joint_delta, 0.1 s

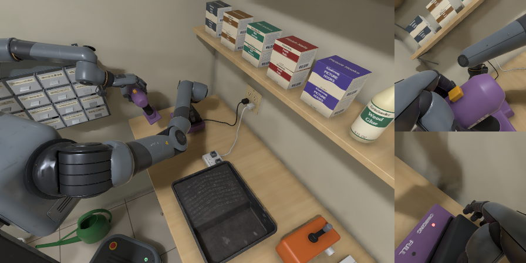R joints 51 24 -24 50 57 -61 -32, 740 -188 978, -2 -1 -100, 73 69 -2, 96, tips 17 -28 115, 31 122 113, 6 122 115, -19 121 111. L joints 88 61 -81 111 -125 37 -127, 553 -36 1176, 27 -21 -94, -74 58 -34, 36, tips 17 -15 123, 25 -67 125, 6 -68 124, -15 -72 121. Torso joints 800. Camera -74 -513 1712, 67 22 -71, 32 -95 1

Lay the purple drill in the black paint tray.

R519513518510528450500500t500500500i500499501m500500500r500500500 L502504502505501503501485t502471494i498519494m500512494r499503499
